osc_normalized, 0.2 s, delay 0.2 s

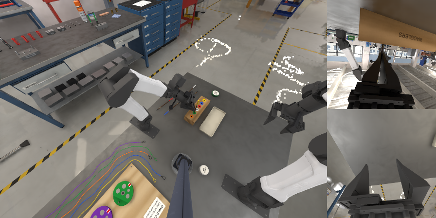R 398 -295 115, -3 4 -100, 4 100 4, 75. L 291 92 76, 18 -91 -37, 98 18 3, 5. Camera -103 40 632, 45 31 -84, 57 -82 0

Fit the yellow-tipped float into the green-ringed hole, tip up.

[0.000, 0.000, 0.000, 0.000, 0.000, 0.000, -1.00, 0.000, 0.000, 0.000, 0.000, 0.000, 0.000, 0.47]
